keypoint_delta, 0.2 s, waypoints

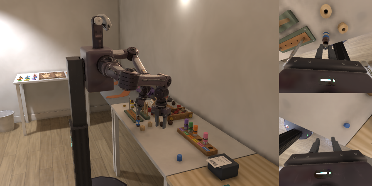R 127 619 1318, 0 100 0, 79 0 -61, 40. L -8 697 1711, -24 97 3, -13 0 -99, 17. Base. Camera 809, 0 30 95, 100 0 0

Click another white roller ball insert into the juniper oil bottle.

R500500500 L504509499503501516499501484 B500500500
